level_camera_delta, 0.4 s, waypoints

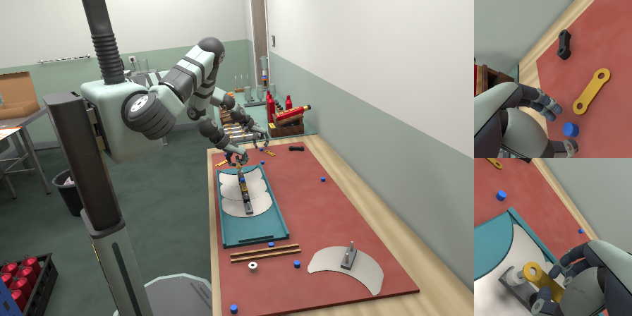R -49 545 1072, -1 100 -1, 100 1 9, 7, tips 15 24 91, 16 51 92, 5 38 54, -8 35 49. L 55 594 1370, 0 100 0, -93 0 -36, 34, tips 12 -16 104, 20 -63 105, 5 -63 105, -8 -34 55. Base. Camera 1434, -4 43 90, 99 10 0

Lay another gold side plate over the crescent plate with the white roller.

R503506501510501500493t499504498i501495498m500500500r500500500 L500500500500499500501t500500500i500500500m500500500r500500500 B500500500
